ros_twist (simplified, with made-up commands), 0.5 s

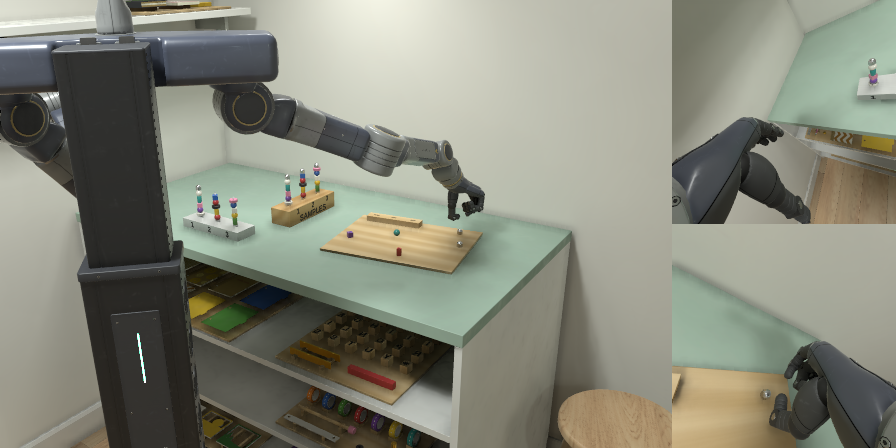R 394 -786 52, 1 -3 -100, 42 -91 3, 12, tips 17 28 106, 17 66 108, 6 43 74, -10 40 66, -22 39 60. L 495 182 218, 0 0 -100, -100 0 0, 96, tips 15 12 123, 21 -106 124, 4 -106 125, -13 -107 122, -28 -104 102. Base. Camera -1185 -183 683, 92 -15 -36, -17 -99 -2

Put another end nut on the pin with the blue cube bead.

right_twist: {linear: {x: 0.005, y: 0.004, z: -0.052}, angular: {x: 0.00, y: 0.00, z: 0.00}}
right_gripper: {position: 0.012}
right_thumb: {thumb_x: 0.000, thumb_y: 0.000, thumb_z: 0.000}
right_index: {index_x: 0.000, index_y: 0.000, index_z: 0.000}
right_middle: {middle_x: 0.000, middle_y: 0.000, middle_z: 0.000}
right_ring: {ring_x: 0.000, ring_y: 0.000, ring_z: 0.000}
right_little: {little_x: 0.000, little_y: 0.000, little_z: 0.000}
left_twist: {linear: {x: 0.000, y: 0.000, z: 0.000}, angular: {x: 0.00, y: 0.00, z: 0.00}}
left_gripper: {position: 0.096}
left_thumb: {thumb_x: 0.000, thumb_y: 0.000, thumb_z: 0.000}
left_index: {index_x: 0.000, index_y: 0.000, index_z: 0.000}
left_middle: {middle_x: 0.000, middle_y: 0.000, middle_z: 0.000}
left_ring: {ring_x: 0.000, ring_y: 0.000, ring_z: 0.000}
left_little: {little_x: 0.000, little_y: 0.000, little_z: 0.000}
cmd_vel: {linear: {x: 0.000, y: 0.000}, angular: {z: 0.000}}
